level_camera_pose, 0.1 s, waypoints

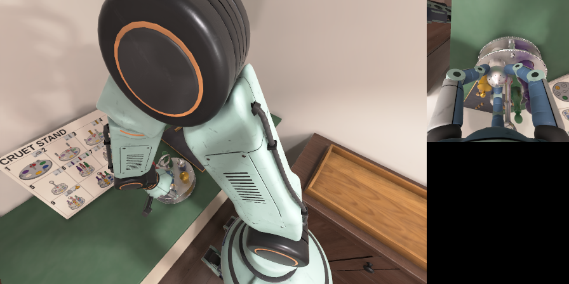R -167 605 258, 14 96 24, -76 -6 65, 31, tips 0 -24 146, 19 11 146, -21 12 146. Base. Camera 1503, 0 78 62, 100 0 0
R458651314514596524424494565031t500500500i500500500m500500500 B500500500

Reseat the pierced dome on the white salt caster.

R460651316504599510425497566016t500510495i486492493m514492494
